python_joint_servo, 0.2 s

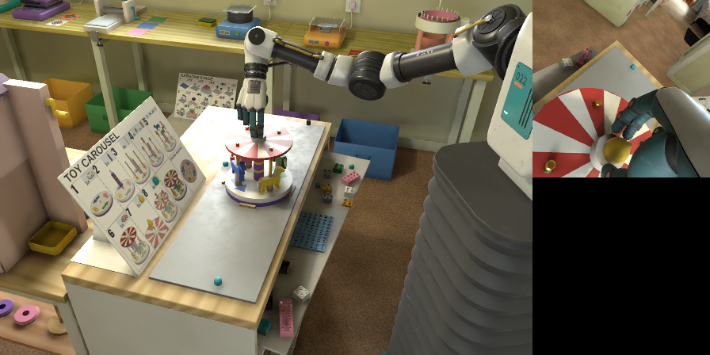R joints 41 43 60 71 -107 -85, 468 -477 1004, 0 0 -100, 26 97 0, 35, tips 15 21 124, 24 71 125, 6 72 125, -10 40 66, -21 39 60. Torso joints 448. Base. Camera 601 655 1652, -11 -81 -58, -99 13 0
arm.servo_j([0.710, 0.750, 1.045, 1.242, -1.866, -1.476])
arm.gripper.move(0.035)
arm.move_thumb(0.015, 0.021, 0.124)
arm.move_index(0.024, 0.071, 0.125)
arm.move_middle(0.006, 0.072, 0.125)
arm.move_ring(-0.010, 0.040, 0.066)
arm.move_little(-0.021, 0.039, 0.060)
torso.move(0.448)
base.move(0.000, 0.000, 0.000)

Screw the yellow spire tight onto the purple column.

arm.servo_j([0.709, 0.748, 1.049, 1.239, -1.865, -1.472])
arm.gripper.move(0.030)
arm.move_thumb(0.015, 0.025, 0.124)
arm.move_index(0.024, 0.066, 0.125)
arm.move_middle(0.006, 0.068, 0.125)
arm.move_ring(-0.010, 0.040, 0.065)
arm.move_little(-0.022, 0.039, 0.059)
